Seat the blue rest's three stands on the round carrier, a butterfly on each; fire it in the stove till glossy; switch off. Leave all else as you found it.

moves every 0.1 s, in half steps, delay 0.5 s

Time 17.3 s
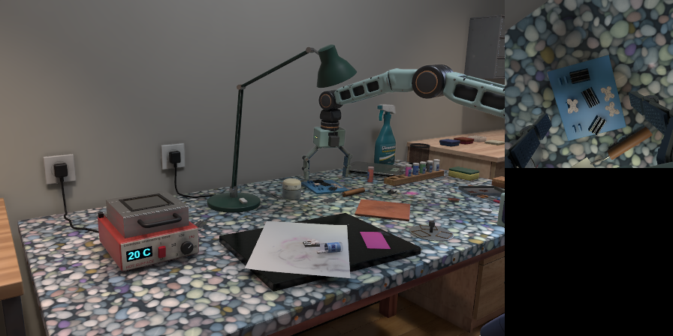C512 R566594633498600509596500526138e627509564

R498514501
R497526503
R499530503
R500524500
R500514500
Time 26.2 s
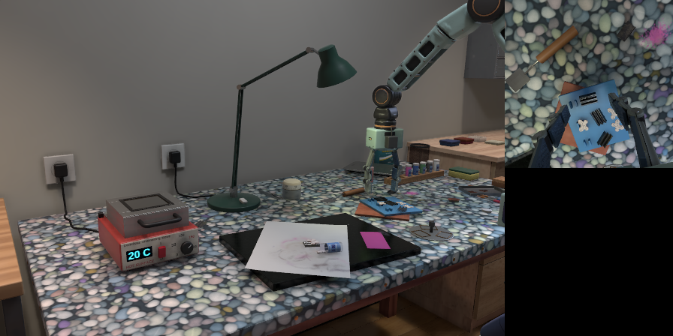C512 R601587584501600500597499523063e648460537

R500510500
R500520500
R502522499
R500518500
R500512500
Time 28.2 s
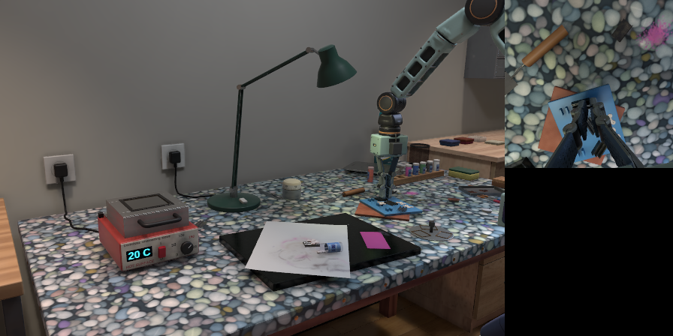C512 R606593585500600500597500522007e648461540

R500478500
R498478501
R498486501
hold
hold
hold
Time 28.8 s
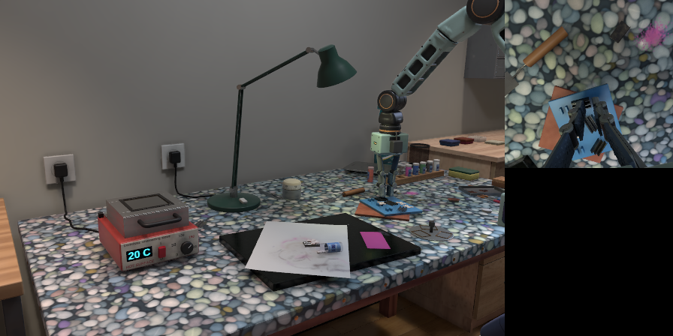C512 R606590585500600500597500522029e649460539

R488506496500500500463
R478512494
R481518495
R490518497
R496514500
R498510501500500500500
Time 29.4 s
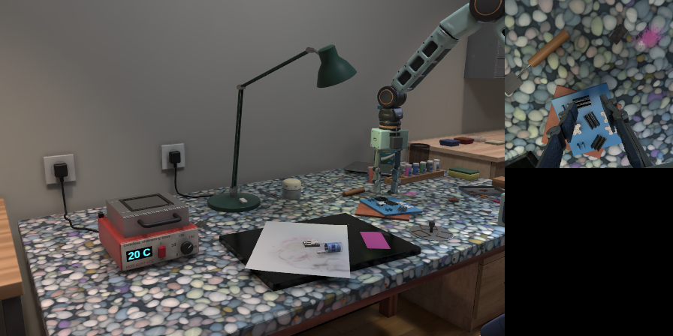C512 R605588585500600500597500522046e649459538

R500506500
hold
hold
R504502500
R509502501
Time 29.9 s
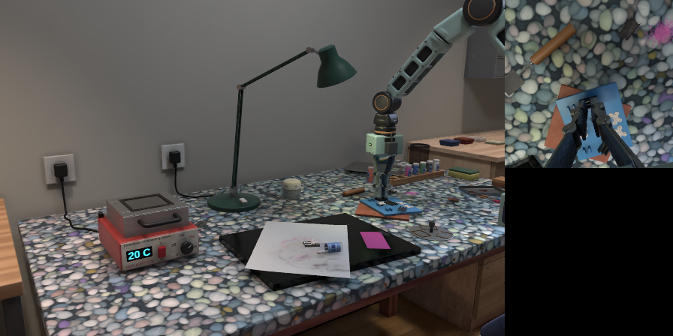C512 R602592584500600500597500523009e646462539

R512502504
R513502506
R512502504
R510502503
R507502502
hold
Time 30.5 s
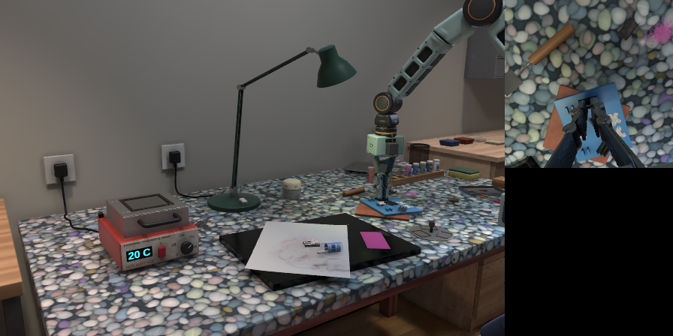C512 R603593584500600500597500523009e647462539

hold
hold
R500494500499500498537
R500486500
R498478501
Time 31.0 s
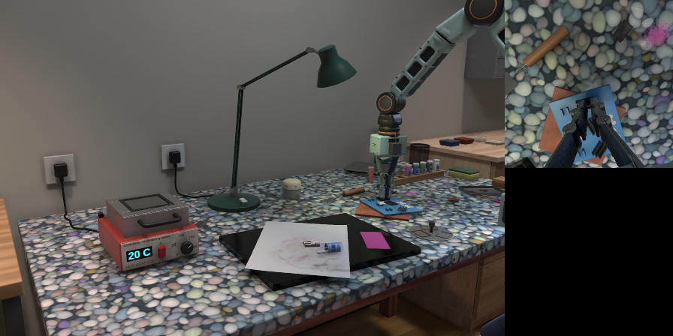C512 R605593585500600500597500523009e648461540

R500476500
R500486500
R498496501
hold
hold
R496512500
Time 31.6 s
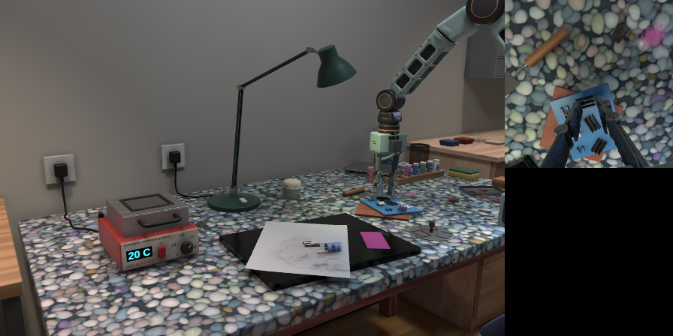C512 R605589585500600500597500523043e649460538

R493524498501500502497
R495524498
R499518498500500500500
R500510500
hold
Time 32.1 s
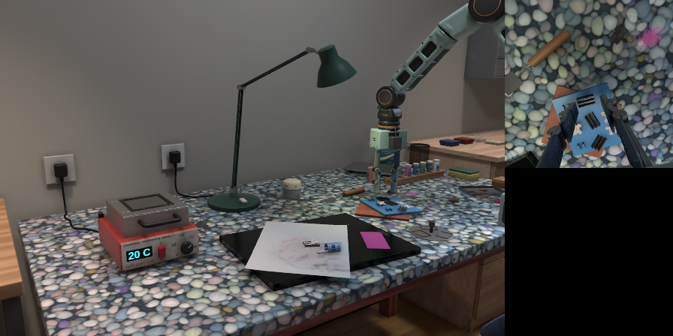C512 R605588585501600500597500523046e649460538

hold
R500500500
hold
hold
R500500500500500500490
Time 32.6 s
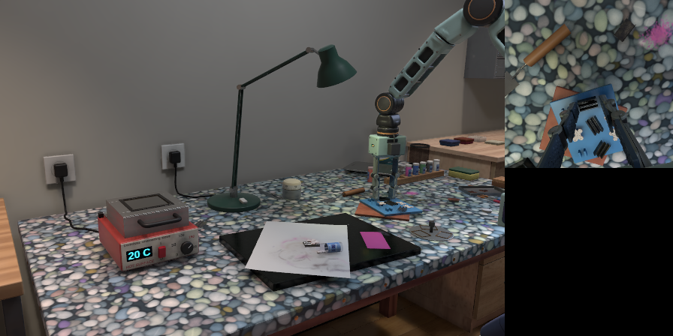C512 R604593585500600500597500523043e647462540

hold
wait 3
R500500500500500500496
hold
hold
R500484500
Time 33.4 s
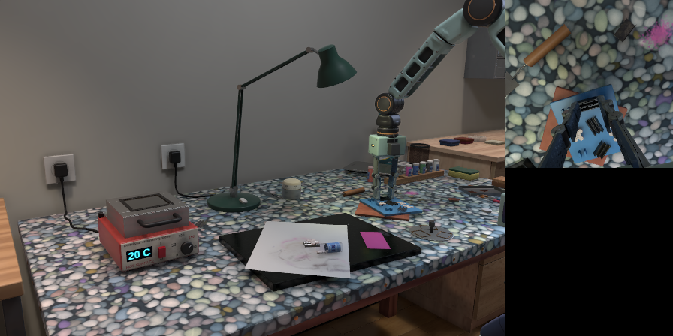C512 R604593585500600500597500523036e647462540

R500466496500502500500
R507452474500508500500
R515450445500514500500
R522462418500518500500
R527480404499520498500
R527494399499520498500
R527498399499520498500
R529502398497520499500
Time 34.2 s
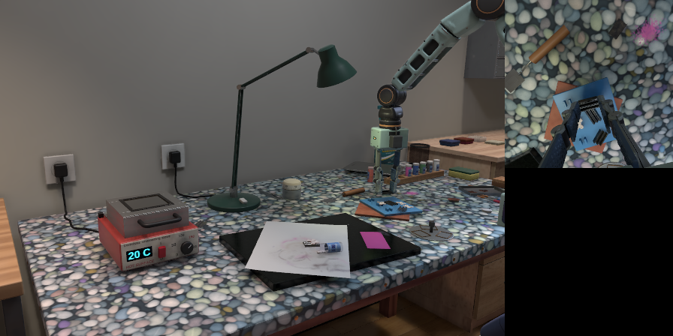C512 R606584579499600500599500517036e652456533

R529504398497520499500
R526510402499518498500
R525516411499518498500
R518522437498514501500
R510524460498510501500
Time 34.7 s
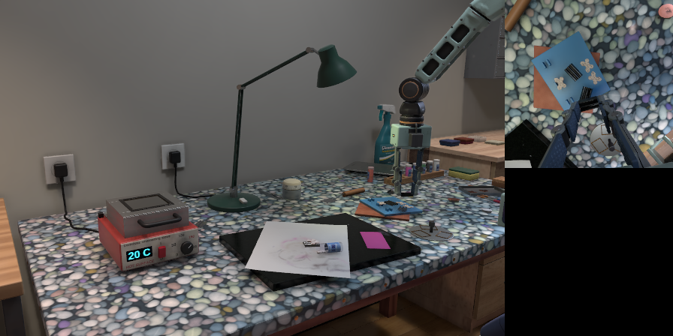C512 R613582552500600501600500498036e662447517

R505516481
R502506495
hold
hold
R498518501
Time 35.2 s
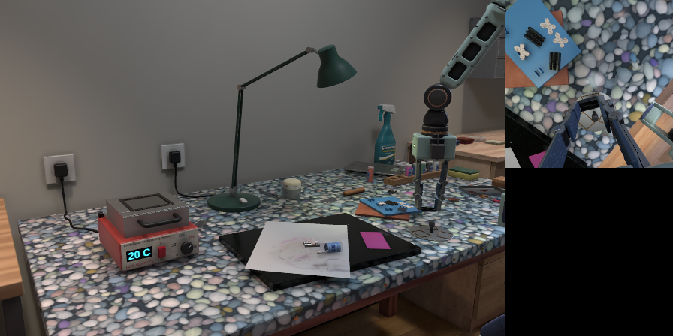C512 R619587531500600500599500483036e665445510

R498534501
R500536500
R502530499
R500522500
R500514500
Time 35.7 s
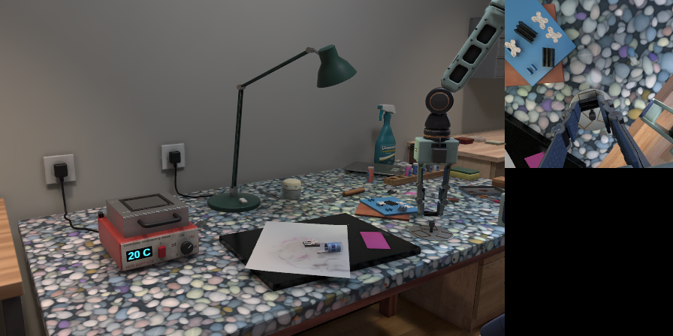C512 R619590530500600500599500483036e663446511

R500506500
hold
hold
hold
R500500500500500500510
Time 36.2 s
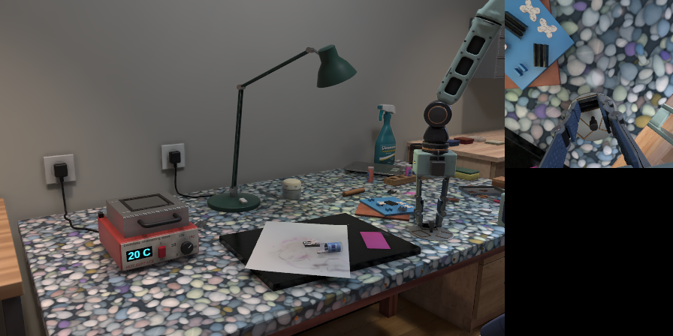C512 R619596530500600500599500483036e656449514

hold
hold
hold
hold
hold
R500486500500496500500
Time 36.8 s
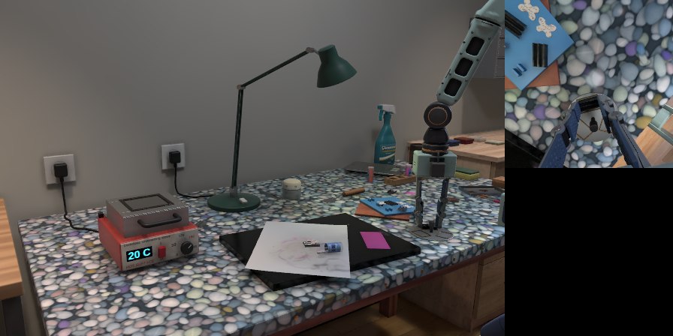C512 R619596530500600500599500483046e656449514

R500470500500492500500
R499462503500482500500
R498462507500470500500
R496466512500466500500
R494468517500466500500
R492472524500464500500
R490480530500464500500
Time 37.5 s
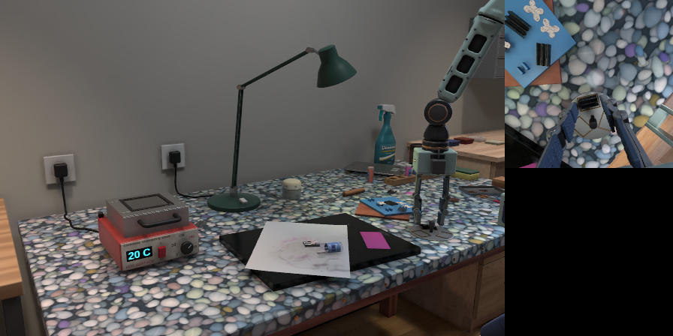C512 R619592530500600500599500488046e661447512

R490488534500464500500
R489494537499466498500
R489498537499466498500
R489500537500464500500
R491502536500464500500
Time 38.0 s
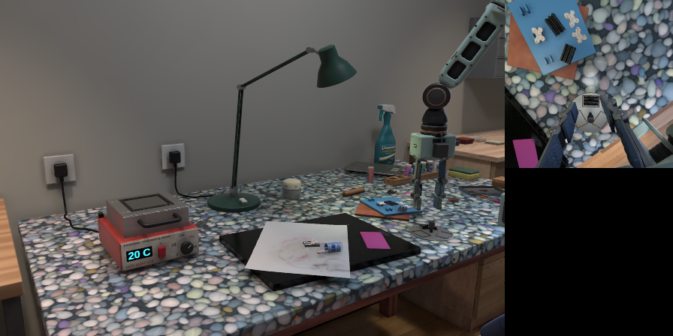C512 R617583535500600500598500520046e667445512

R489504537501466502500
R489508537500466500500
R491508536500466500500
R491512536500464500500
R490516534501464502500
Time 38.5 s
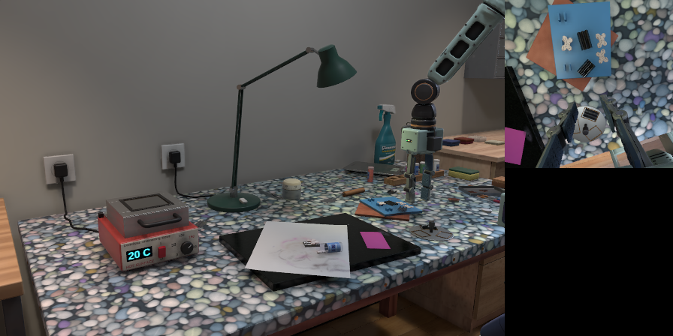C512 R614582545501600500586500551046e664447517

R490520530501466502500
R492520524500470500500
R497514514500482500500
hold
R500500500
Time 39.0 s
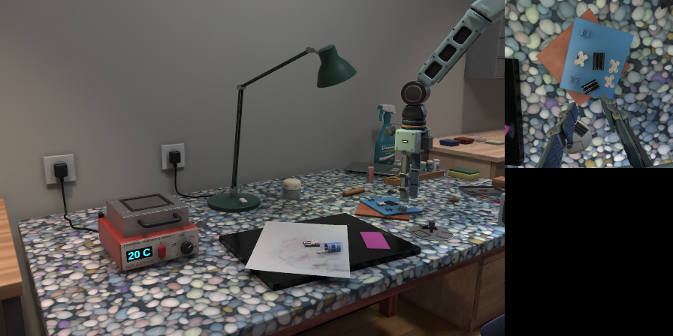C512 R612585555501600500564500577046e660450524

hold
R500502500
R499512498500502500500
R499522496
R499522496
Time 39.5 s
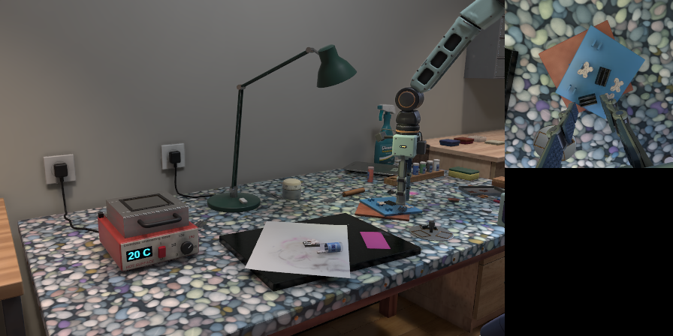C512 R610588559500600500549500587046e657452528

R499516498
R500508500
hold
hold
R500500500
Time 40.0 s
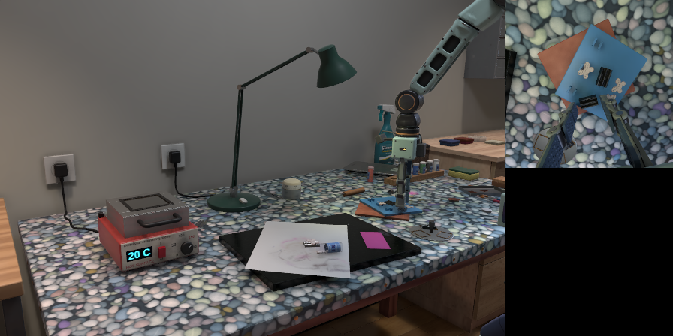C512 R610591559500600500550500587046e655453529

R500500500500500500487
hold
hold
hold
hold
hold
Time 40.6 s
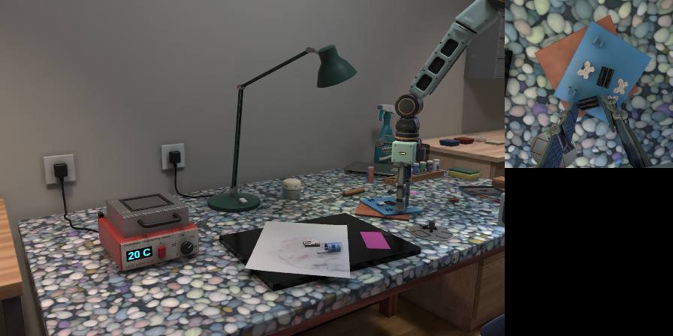C512 R610593559500600500550500586045e655453530

R500486500500498500496
R499470498500494500500
R499460486500484500500
R500458472500472500500
R500466457500466500500
R500478446500466500500
R499490442497466499500
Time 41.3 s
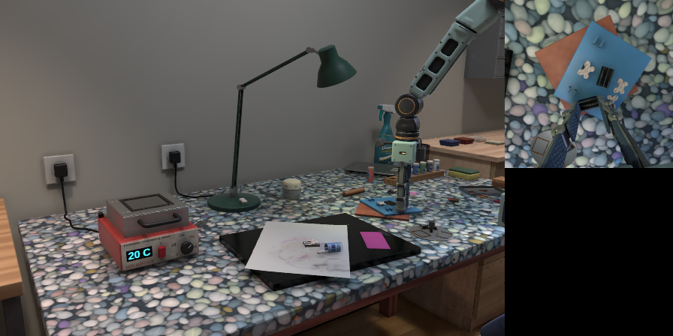C512 R610591559500600500549500587035e657452528

R498494441497466499500
R500500440500466500500
R500502440500466500500
R500504440498466501500
R499508442498466501500
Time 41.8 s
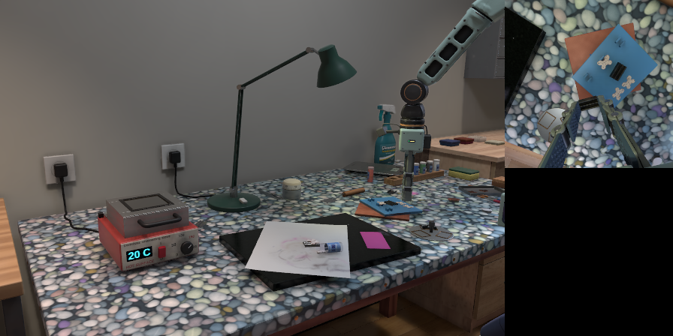C512 R610582548500600501524499597035e663448521

R499512442498466501500
R499516442498468501500
R499520453500472500500
R500522468500476500500
R500514485
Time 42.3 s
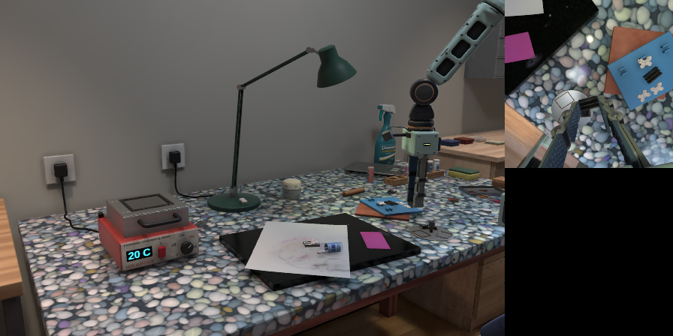C512 R610583532500600500492500600035e665446516

R500506496498496501500
hold
R500500500
R500502500
R497516499
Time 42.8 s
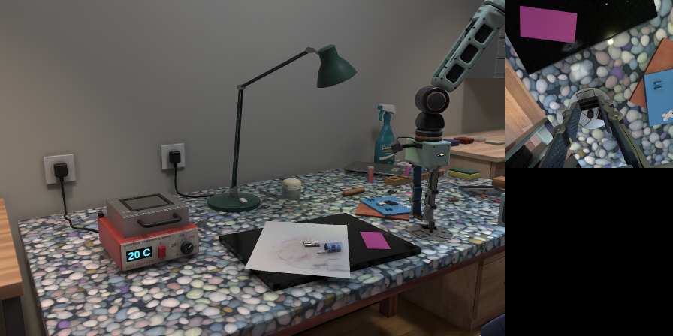C512 R610588520500600500466500594035e661447515

R497532497
R499534496
R501528497
R500520500
R500514500
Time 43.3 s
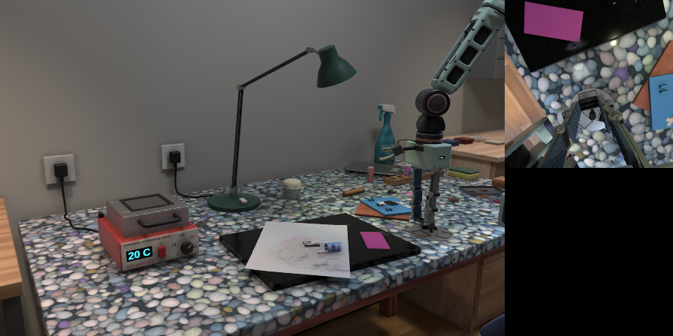C512 R609588520500600500465500594035e660448516

R500506500
hold
hold
R500506500499500498511
hold
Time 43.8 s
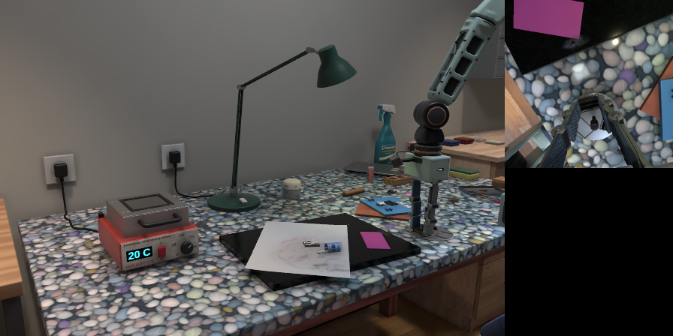C512 R609596519500600500465500594035e654450518

hold
hold
hold
hold
R500498500
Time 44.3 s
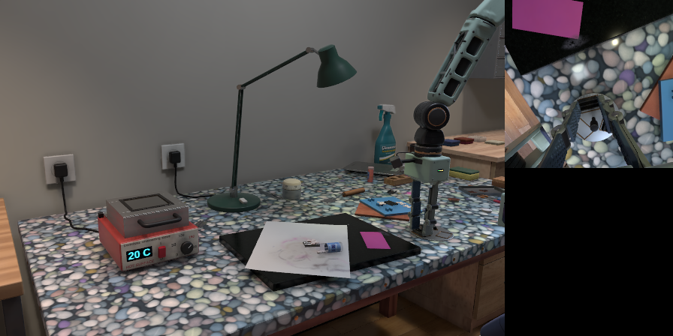C512 R609596519500600500466500594044e654451518

R500496500
hold
hold
hold
R500500500500500500486
hold
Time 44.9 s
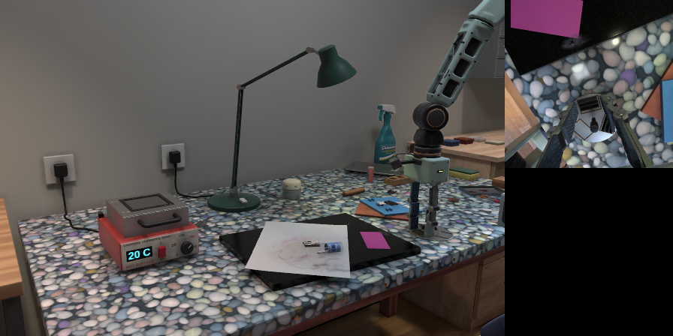C512 R609596519500600500465500594047e654451518

hold
hold
hold
R500500500500500500496
hold
hold
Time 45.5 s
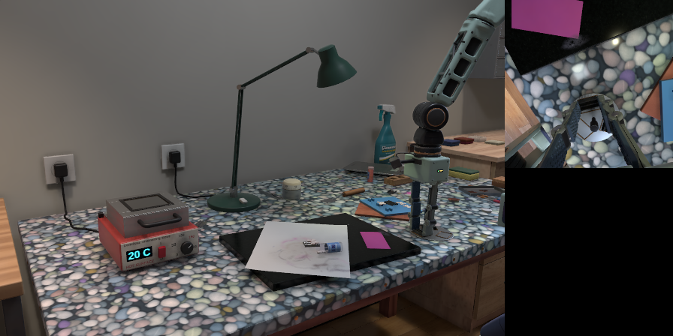C512 R609596519500600500465500594036e654451518

R503500501
R505500502
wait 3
R500498500500500500510
hold
R500500500
hold
hold
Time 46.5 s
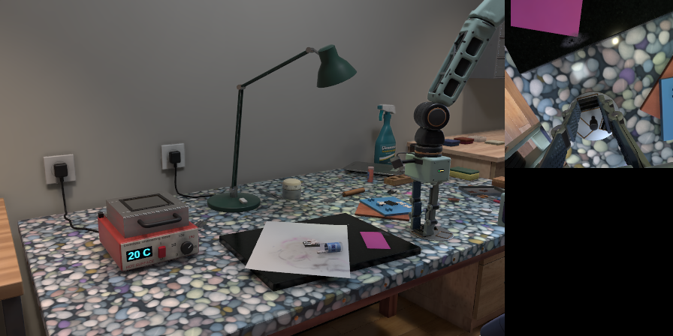C512 R610596519500600500465500594036e654450518

hold
R500484500
R500464504500498500500
R498442518500496500500
R498432537500494500500
R494446567500494500500
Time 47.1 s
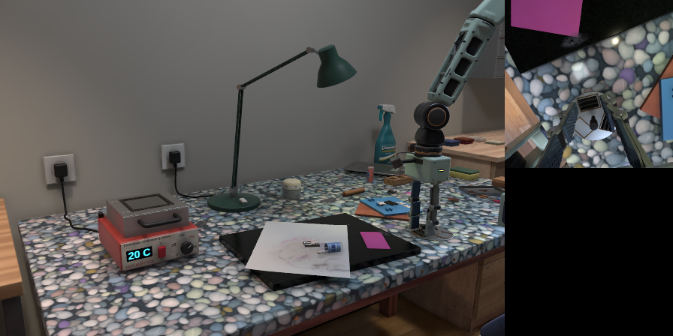C512 R610596519500600500465500594046e654450518

R493472591500494500500
R490492607500494500500
R492502611500492500500
R494508605502492499500
R492512606502494499500
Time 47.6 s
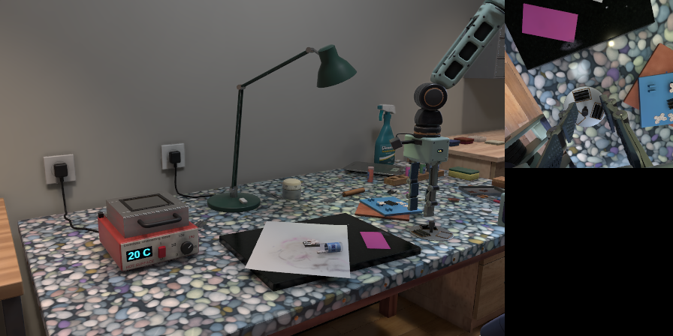C512 R609582528500600500462500592046e666446516

R493518604502494499500
R494522593500494500500
R495526569503494501500
R498526544503496501500
R499516520
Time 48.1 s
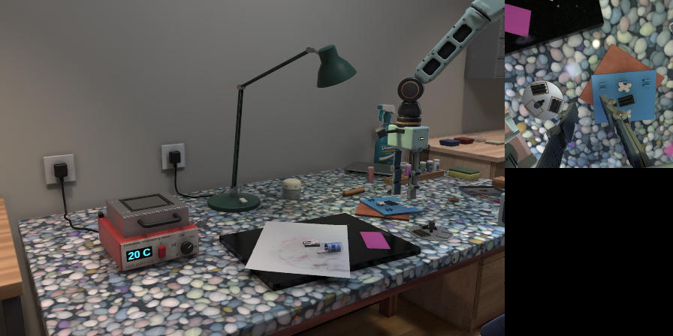C512 R607582557500600499456501590046e662450529

hold
hold
hold
R500514500
R500526500
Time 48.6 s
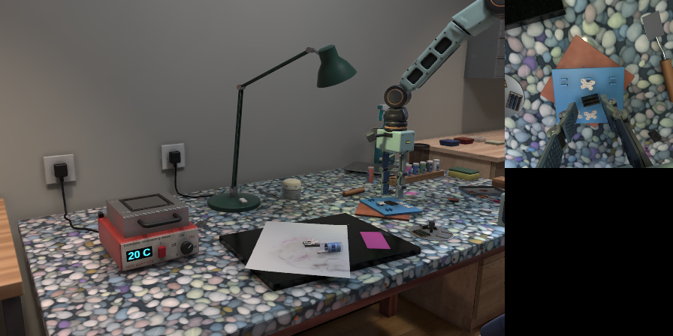C512 R606588573500600500452501588046e658456540

R499526498
R499518498
R502510499
hold
hold
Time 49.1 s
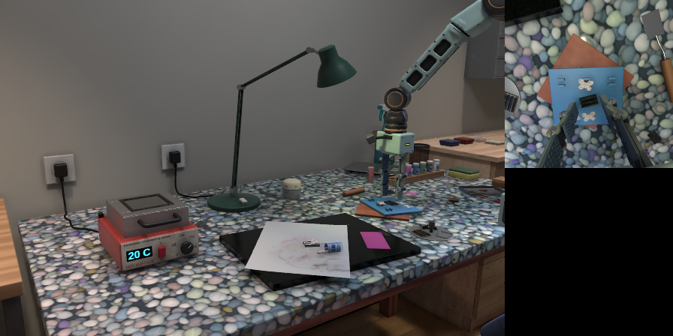C512 R606591573500600500452500588046e657457541

hold
R500500500500500500487
hold
hold
hold
hold
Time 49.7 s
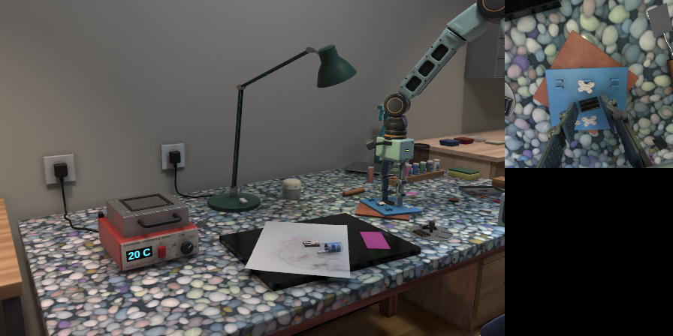C512 R606593573500600500452500588046e656458542

R500500500500500500496
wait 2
R500490500500504500500
R502480495500508500500
R508478482500518500500
R516484470500526500500
R520492464500528500500
R518498465500526500500
